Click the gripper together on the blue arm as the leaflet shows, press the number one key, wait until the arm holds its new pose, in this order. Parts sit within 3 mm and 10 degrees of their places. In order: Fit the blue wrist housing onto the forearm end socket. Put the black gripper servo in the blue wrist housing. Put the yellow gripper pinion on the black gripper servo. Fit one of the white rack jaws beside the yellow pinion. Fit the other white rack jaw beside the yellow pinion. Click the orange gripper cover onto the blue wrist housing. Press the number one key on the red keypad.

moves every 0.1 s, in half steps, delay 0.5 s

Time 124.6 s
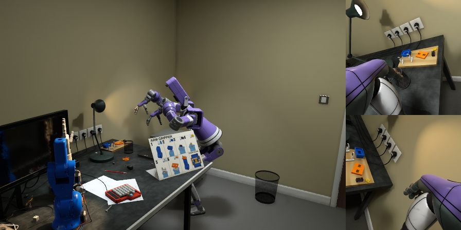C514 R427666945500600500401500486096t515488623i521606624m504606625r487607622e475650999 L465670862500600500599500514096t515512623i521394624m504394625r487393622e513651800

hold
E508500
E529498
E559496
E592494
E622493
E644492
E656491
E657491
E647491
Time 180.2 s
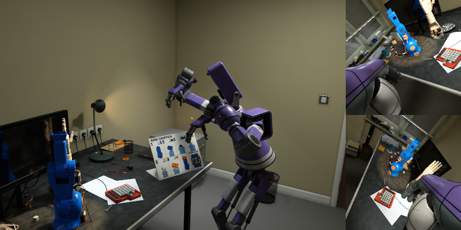C514 R510594706498600503421500439081t515499624i523594625m506594625r490540566e524590778 L540623621500600500592500540096t515512623i521394624m504394625r487393622e597617577

B454459517
B454459516
B456460515
B456460515
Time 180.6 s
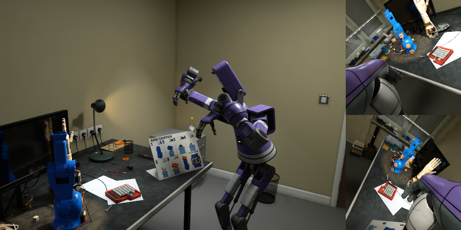C514 R521594726498600503424500435081t515499624i523594625m506594625r490540566e531590798 L555623641500600500590500544096t515512623i521394624m504394625r487393622e614617600

B457461515
B458462515
B460463515
B461464514
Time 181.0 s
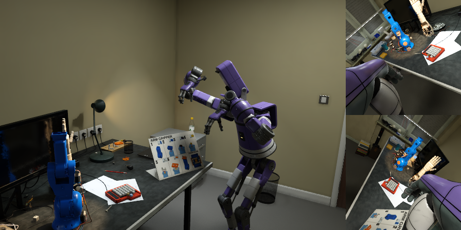C514 R530594744498600503427500431081t515499624i523594625m506594625r490540566e537590817 L569623661500600500587500549096t515512623i521394624m504394625r487393622e629617623

B462466514
B463467513
B464467513
B465468512
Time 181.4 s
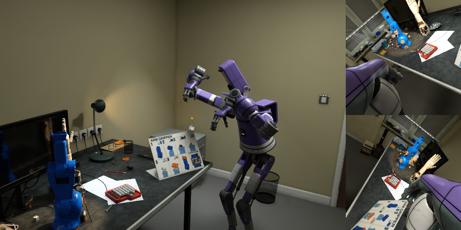C514 R538594762498600503430500428081t515499624i523594625m506594625r490540566e542590835 L580623681500600500585500552096t515512623i521394624m504394625r487393622e642617646

B466469512
B467471512
B469473511
B471474510
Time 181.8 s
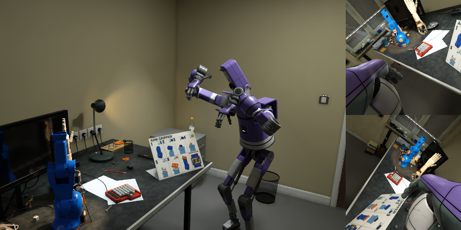C514 R544594778498600503433500426081t515499624i523594625m506594625r490540566e545590851 L589623699500600500583500556096t515512623i521394624m504394625r487393622e653617666

B472475510
B474476510
B475477509
B476478508
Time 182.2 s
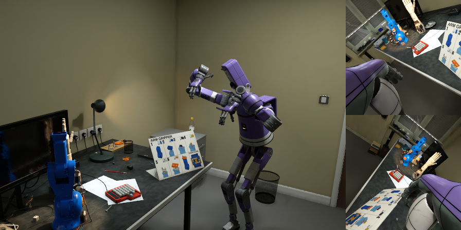C514 R550594793498600502436500423081t515499624i523594625m506594625r490540566e548590866 L597623715500600500581500559096t515512623i521394624m504394625r487393622e662617685

B478480508
B480482507
B481484507
B482485506
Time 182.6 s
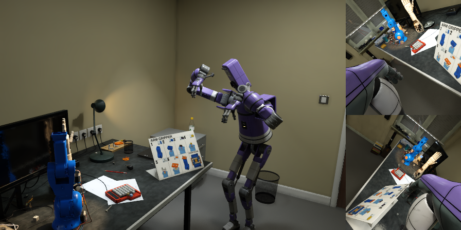C514 R553594804498600502438500422081t515499624i523594625m506594625r490540566e550590878 L603623728500600500579500561096t515512623i521394624m504394625r487393622e670617701

B485486506
B486488505
B488490504
B490491503
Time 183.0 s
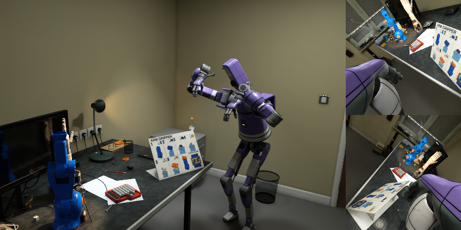C514 R556594814498600502440500420081t515499624i523594625m506594625r490540566e551590888 L608623739500600500578500563096t515512623i521394624m504394625r487393622e675617713

B492492503
B493494502
B495496502
B497497501
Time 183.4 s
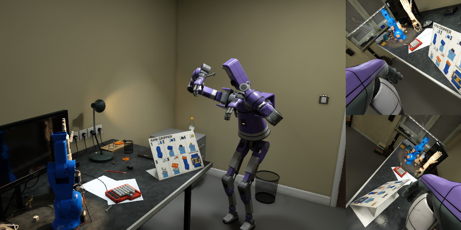C514 R558594820498600502441500419081t515499624i523594625m506594625r490540566e551590895 L611623746500600500577500564096t515512623i521394624m504394625r487393622e678617722

hold
B502498499
B506495497
B510491495
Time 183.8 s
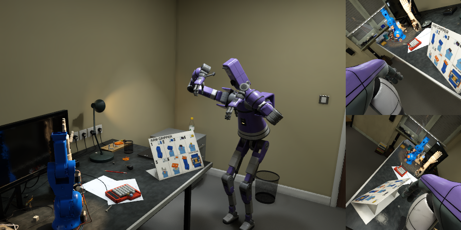C514 R559594824498600502442500419081t515499624i523594625m506594625r490540566e552590899 L612623750500600500577500564096t515512623i521394624m504394625r487393622e680617727

B514487493
R496502501 B518483490
B522479488
B525476486
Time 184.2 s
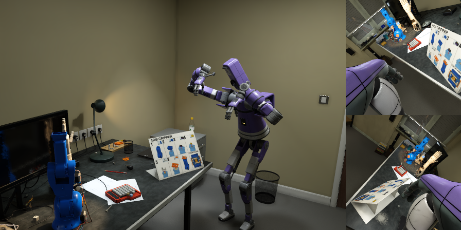C514 R558594825497600502442500419081t515499624i523594625m506594625r490540566e551590900 L612623751500600500577500564096t515512623i521394624m504394625r487393622e680617728

B529473485
B532469483
B534467481
B537464480
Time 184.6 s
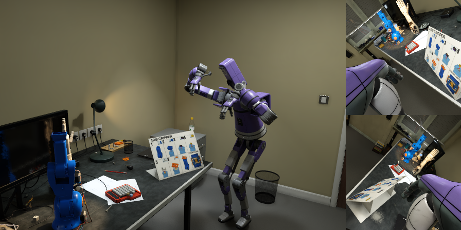C514 R549594828497600502440500420081t515499624i523594625m506594625r490540566e545590902 L601623753500600500578500562096t515512623i521394624m504394625r487393622e670617728

B539463479
B541460478
B542460477
B543458476
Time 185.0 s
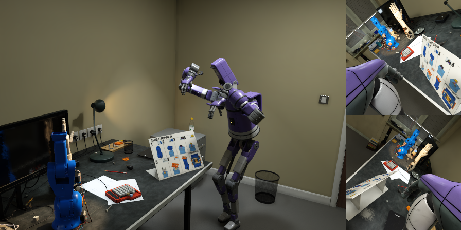C514 R532594834497600503436500423081t515499624i523594625m506594625r490540566e531590909 L580623757500600500581500559096t515512623i521394624m504394625r487393622e649617729

B544458476
B543459477
B543459477
B542459477
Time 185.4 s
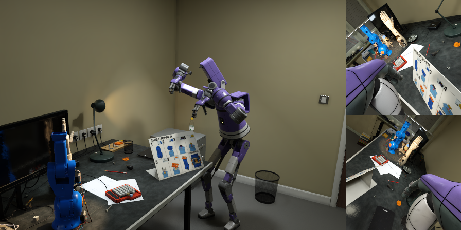C514 R508594844498600503432500427081t515499624i523594625m506594625r490540566e513590918 L551624764500600500584500554096t515512623i521394624m504394625r487393622e620617732

B541460477
B539462478
B537464480
B535466481
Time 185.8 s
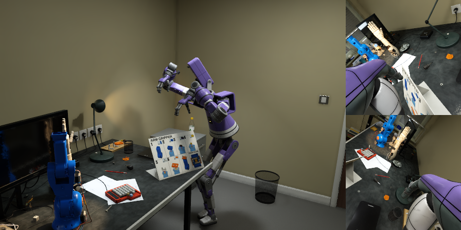C514 R483594857498600503427500432081t515499624i523594625m506594625r490540566e493590931 L520624774500600500588500548096t515512623i521394624m504394625r487393622e587617738

B534468482
B530472483
B527475486
B524478487
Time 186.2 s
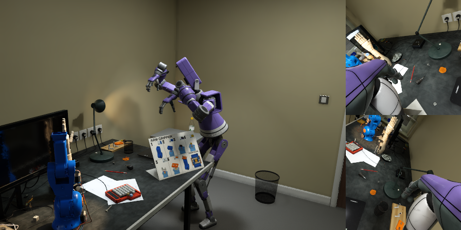C514 R459595871498600503422501437081t515499624i523594625m506594625r490540566e475590944 L492624786500600500591500542096t515512623i521394624m504394625r487393622e555617745

B520481490
B516485491
B512489494
B507493496
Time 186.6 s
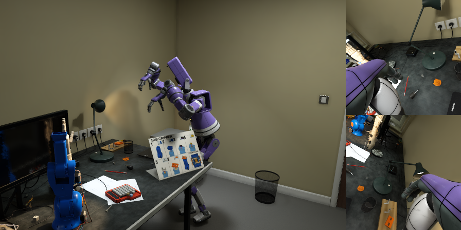C514 R442595883499600503419501441081t515499624i523594625m506594625r490540566e461590955 L470624796500600500593500537096t515512623i521394624m504394625r487393622e531617753

B503497498
hold
hold
hold
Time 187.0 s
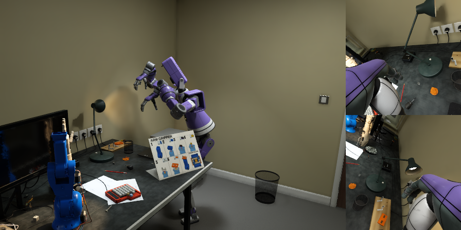C514 R432595890499600503418500443081t515499624i523594625m506594625r490540566e452590963 L458624803500600500594500535096t515512623i521394624m504394625r487393622e516617758

hold
hold
hold
hold
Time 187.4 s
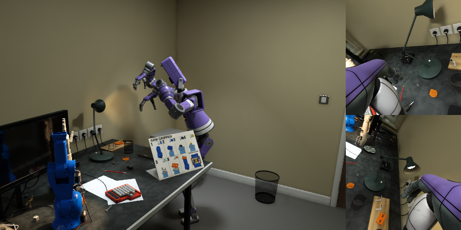C514 R431594891498600503417500444081t515499624i523594625m506594625r490540566e450590964 L456623804500600500594500534096t515512623i521394624m504394625r487393622e512617759

Ri500501500
Rt500498500i499503500m500490499
Rt500494500i496507500m499469488
Rt500491500i493509499m499453466
Rt500491499i493508498m500463457
Rm501480466
hold
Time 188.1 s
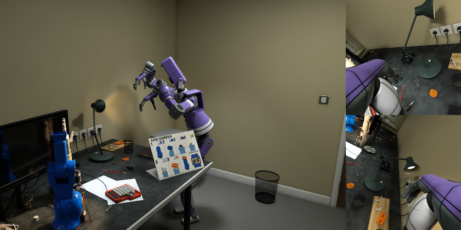C514 R431594891498600503417500444081t515499624i523594625m506594625r490540566e450590964 L456623804500600500594500534096t515512623i521394624m504394625r487393622e512617759

Rm501498493
Rm500499495
R498506500500504500500t500504501i500496501
R492524501500510500500t500509501i500490501m500500498
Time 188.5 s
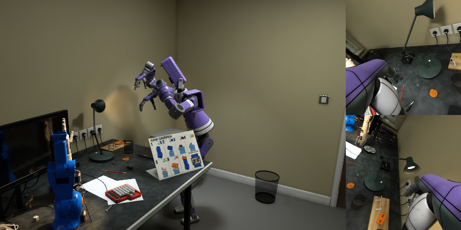C514 R431594891498600503417500444072t515490624i517604624m505549595r490540566e450590964 L456623804500600500594500534096t515512623i521394624m504394625r487393622e512617759

R484546502500518500500t500511501i500488501
R478566502498526500500t500513500
R472584503498528500500t500512500i500491499
R464602504498528500500t500512500i500490500
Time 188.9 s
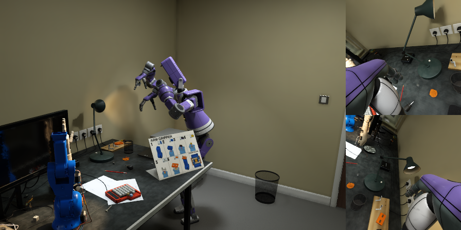C514 R431594891498600503417500444071t515488623i515604624m506544576r490540566e450590964 L456623804500600500594500534096t515512623i521394624m504394625r487393622e512617759

R460614504500528500500t500513500i500489500
R458620504500530500500t500512500i500488500e501542512
R458622504498530500500t500510500i500490500
R458620504498528502500t500507499i500492499m500500499r500500499
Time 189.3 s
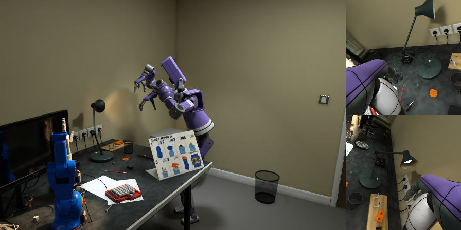C514 R428603891499600503411500454053t515500624i515591626m506544574r490540566e450594966 L456623804500600500594500534096t515512623i521394624m504394625r487393622e512617759

R458622504500528502500t500497500i500499500m500500499r500501500
R458622502500528502500t500501500i500499500m499500500
R460622502498530502500t501509499i501489498m500500499r500500499e488542485
R458626504498530502500t500501500i500499500m500500501r500500501
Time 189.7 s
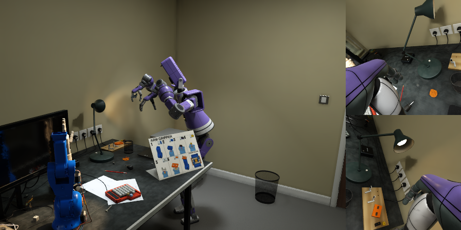C514 R420626892500600503404500474032t515515624i515579626m506544574r490540566e450603969 L456623804500600500594500534096t515512623i521394624m504394625r487393622e512617759

R456624505498530502500t500501500
R456620503498528502500i499506501m500500501r500500501
R458620502500530502500e484548465
R460614504500530502500e486546461
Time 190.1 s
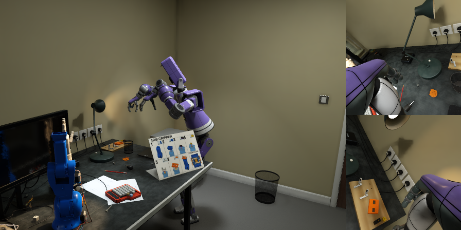C514 R412650893500600502400500493026t515518624i515573625m506544574r490541566e449613968 L456623804500600500594500534096t515512623i521394624m504394625r487393622e512617759

R464606504500530502500e488546459
R468588503498528502500e490542461
R474568503498526502500
R482550502500522502500
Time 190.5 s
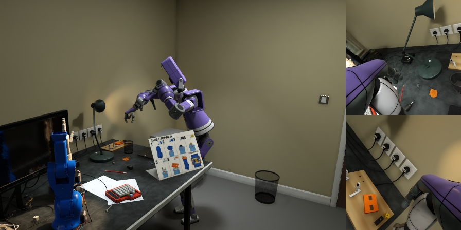C514 R403677894499600501401499515021t515521624i515572625m506544574r490541566e446623963 L456623804500600500594500534096t515512623i521394624m504394625r487393622e512617759

R488532499500516502500
hold
hold
hold
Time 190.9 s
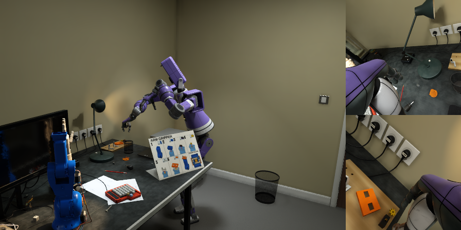C514 R396698894499600501406499535022t515522624i515572625m506544574r490540566e444632955 L456624804500600500594500534096t515512623i521394624m504394625r487393622e512617759

hold
R498512502
R498528502
R498544502
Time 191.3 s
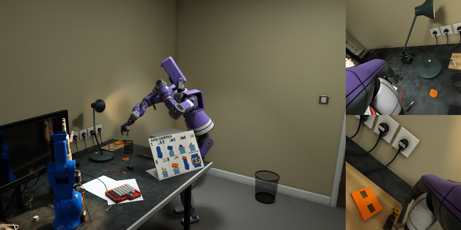C514 R393706894499600501411498546022t515522624i515572625m506544574r490540566e443637950 L456623803500600500594500534096t515512623i521394624m504394625r487393622e512617759

R498550502
R500548502500502500500
R500540502e501512490
R498528500
R498514500
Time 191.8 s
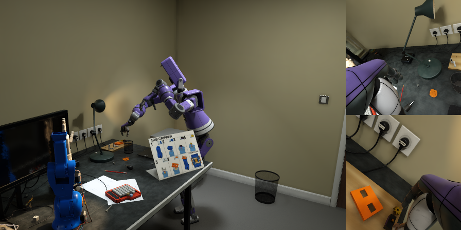C514 R393709895499600501411498546022t515522624i515572625m506544574r490540566e443638950 L456623804500600500594500534096t515512623i521394624m504394625r487393622e512617759

R500506500
hold
hold
hold
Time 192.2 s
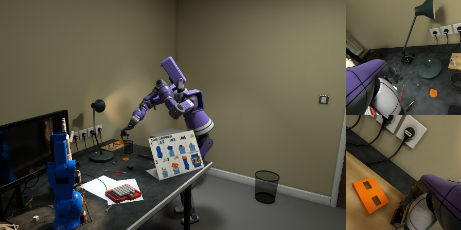C514 R392718895499600501411498547022t515522624i515572625m506544574r490540566e444642947 L456623804500600500594500534096t515512623i521394624m504394625r487393622e512617759

Rt500505500i500495500
hold
Ri500495500
Rt500504500i500495500
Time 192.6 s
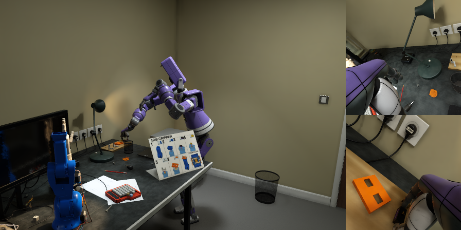C514 R392720895499600501412498547022t515522624i515572625m506544574r490540566e444642947 L456623804500600500594500534096t515512623i521394624m504394625r487393622e512617759

Rt500501500i500497500
Rt500505499i501493498m500500498r500500498
Rt500508498i501491497m500500497r500500497
Ri501492498m500500497
Rt501510498i501492498m500500497r500500497
Rm500500497r500500497
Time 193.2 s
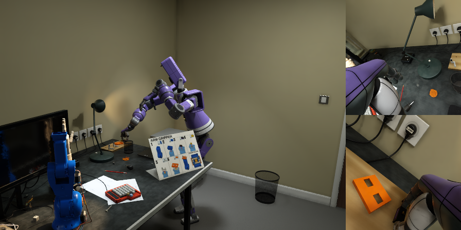C514 R392720895499600501411498547015t515526624i515568626m506543574r490540566e444642947 L456623804500600500594500534096t515512623i521394624m504394625r487393622e512617759

Ri501491498m500500497
Rm500500497r500500497
hold
R500496500m500500497r500501497
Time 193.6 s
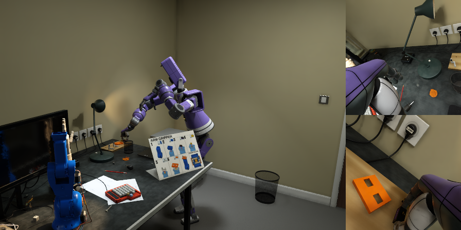C514 R392720895499600501411498547014t515526624i515567625m506543571r490540563e444642947 L456623804500600500594500534096t515512623i521394624m504394625r487393622e512617759

R500488500
R500474500m500500497r500501498
R502454500
R504432498500494500500m500501498r500501498
R510412497500482500500
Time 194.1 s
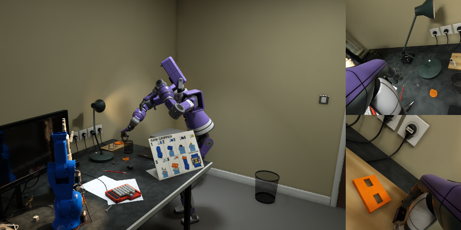C514 R392720895499600501412498547014t515526624i515567625m506544567r490541560e444642947 L456623804500600500594500534096t515512623i521394624m504394625r487393622e512617759

R520392496500472500500e503444546
R530376495500470498500e507436550
R535370492500468498500e511440547
R537366492500468500500e512440541
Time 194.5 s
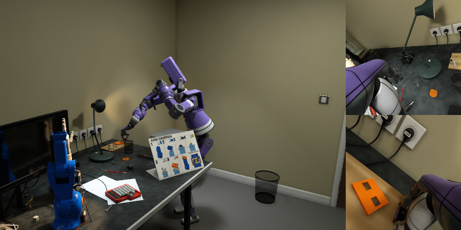C514 R392715895498600501411498546014t515526624i515567625m506544564r490542557e443640948 L456623804500600500594500534096t515512623i521394624m504394625r487393622e512617759

R539368492500470498500e512442535
R541362492500470498500e513442531
R541364490500470498500e513446525
R541362490500468500500e512446519
